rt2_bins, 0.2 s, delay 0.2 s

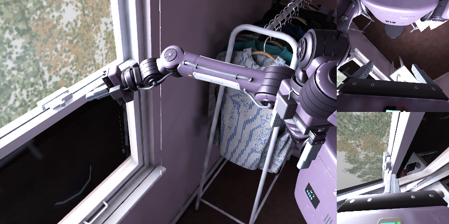R 734 -377 1523, 91 -11 -40, -40 5 -92, 0. L 305 -3 1634, 0 0 -100, 0 100 0, 110. Camera 633 380 2074, -14 -75 -64, -98 17 1

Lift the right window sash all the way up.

0 129 126 128 128 128 128 255 129 126 128 128 128 128 0
